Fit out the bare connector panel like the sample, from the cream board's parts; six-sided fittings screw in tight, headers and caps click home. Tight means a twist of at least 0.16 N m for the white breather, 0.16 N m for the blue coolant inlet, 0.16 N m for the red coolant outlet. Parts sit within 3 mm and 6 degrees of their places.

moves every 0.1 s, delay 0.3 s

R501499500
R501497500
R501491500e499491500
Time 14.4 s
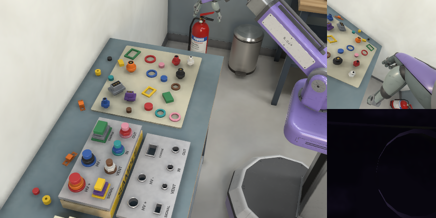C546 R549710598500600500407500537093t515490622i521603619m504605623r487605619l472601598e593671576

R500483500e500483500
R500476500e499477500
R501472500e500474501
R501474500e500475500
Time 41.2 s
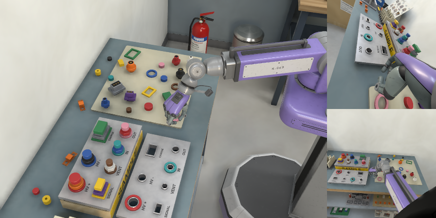C546 R516757486505600502428505430000t517534604i519562604m507536587r492532578l482532570e556704509

R502514520
R501511510
R501505504
hold
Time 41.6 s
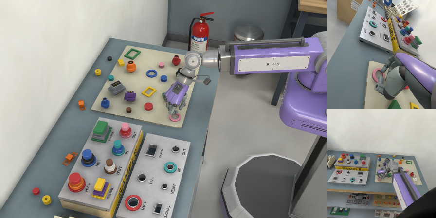C546 R517763501505600506435508425000t517534604i519562604m507536587r492532578l482532570e555708520

hold
hold
R501503500
R501506500
R500508500
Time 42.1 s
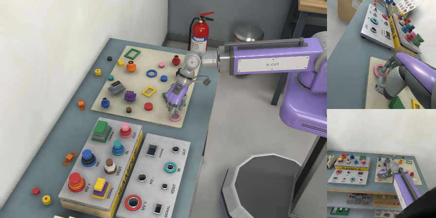C546 R517765502505600506434508425000t517534604i519562604m507536587r492532578l482532570e555709521

R500507501t500502500i500498500
R501505501t500505500i500495499
R501503501
Ri501495499
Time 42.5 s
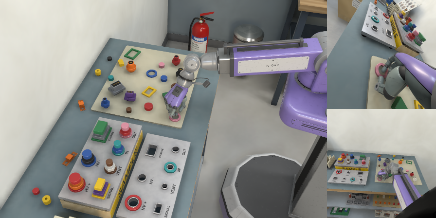C546 R517768502505600506434508425000t517534604i519562604m507536587r492532578l482532570e554711521

Ri501496499
Rt500497500i500499500
Rt500500498i500498498m500499498r500499497l501500499
Rm500498496r500499496l501499496
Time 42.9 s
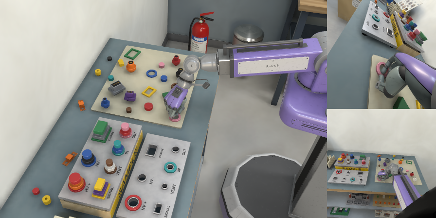C546 R517769502505600506434508425000t517538604i519557604m507536587r492532578l482532570e554713521

Rt501503499i501497499m500498496r500499496
Rm500498496r500499496l501499496
Rt500502500m500498496r500499496l501500497
R501497501t500502499i500498499m500499496r500499496
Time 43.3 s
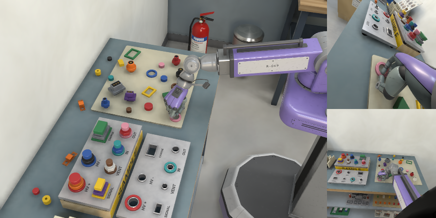C546 R517769502505600506434508425000t518538603i519555603m507535583r492531575l482531567e554713521

R501493501
R501488500t500503499i500498499
R501484495
R501482488
